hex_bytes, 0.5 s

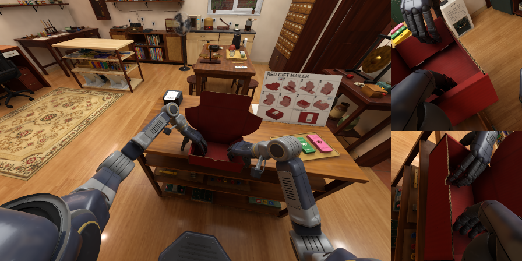R 190 520 317, 11 99 9, -74 3 67, 51, tips 14 12 125, 21 77 125, 4 79 125, -13 80 121, -27 75 109. L -14 555 400, -2 99 -17, -97 3 25, 96, tips 16 12 123, 21 -105 124, 4 -106 125, -13 -107 122, -28 -105 102. Base. Camera 1393, 0 71 70, 100 0 0

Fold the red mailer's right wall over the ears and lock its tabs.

7D47ED87477189150D9ED8088787F27FF7C77FA8017DC7F97FE80C7F98007F4800800800800800800800157800800800800800800800800800800800800800800800800800800
